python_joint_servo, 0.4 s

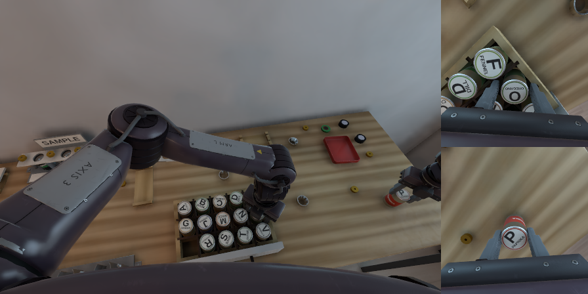R joints 77 70 -120 56 -51 19 -61, 400 -626 66, 0 0 -100, -57 -82 -1, 44. L joints 74 -12 -112 76 -68 -11 145, 338 -125 72, 0 0 -100, -57 -82 0, 55. Torso joints 868. Base. Head 0 55. Camera 128 -5 749, 57 0 -82, 0 -100 0
right.servo_j([1.350, 1.216, -2.100, 0.970, -0.883, 0.324, -1.069])
right.gripper.move(0.044)
left.servo_j([1.298, -0.214, -1.958, 1.335, -1.192, -0.187, 2.528])
left.gripper.move(0.055)
torso.move(0.868)
base.move(0.000, 0.000, 0.000)
head.move(-0.003, 0.958)

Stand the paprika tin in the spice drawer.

right.servo_j([1.414, 1.261, -2.094, 1.020, -0.944, 0.291, -1.094])
right.gripper.move(0.035)
left.servo_j([1.314, -0.207, -1.939, 1.360, -1.212, -0.185, 2.542])
head.move(-0.004, 0.956)
